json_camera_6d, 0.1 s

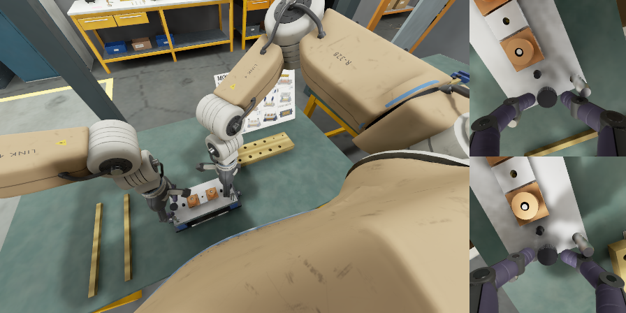R -23 101 560, 0 57 82, 3 -82 57, 30, tips 0 -24 146, 0 23 147. L -201 161 517, 0 57 82, -3 82 -57, 30, tips 0 24 146, 0 -23 146. Base. Head -32 55. Camera 633, 0 -57 -82
{"right": {"position": [-0.023, 0.101, 0.560], "rotation": [-0.999, -0.026, 0.020, 0.033, -0.820, 0.571], "gripper": 0.030, "thumb": [0.000, -0.024, 0.146], "index": [0.000, 0.023, 0.147]}, "left": {"position": [-0.201, 0.161, 0.517], "rotation": [1.000, 0.026, -0.012, -0.028, 0.820, -0.571], "gripper": 0.030, "thumb": [0.000, 0.024, 0.146], "index": [0.000, -0.023, 0.146]}, "base": [0.000, 0.000, 0.000], "head": [-0.561, 0.959]}

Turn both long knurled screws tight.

{"right": {"position": [-0.024, 0.101, 0.561], "rotation": [-0.999, -0.040, 0.030, 0.050, -0.819, 0.572], "gripper": 0.020, "thumb": [0.000, -0.018, 0.146], "index": [0.000, 0.018, 0.147]}, "left": {"position": [-0.201, 0.161, 0.517], "rotation": [0.999, 0.040, -0.022, -0.046, 0.819, -0.572], "gripper": 0.020, "thumb": [0.000, 0.018, 0.146], "index": [0.000, -0.019, 0.147]}, "base": [0.000, 0.000, 0.000], "head": [-0.560, 0.959]}
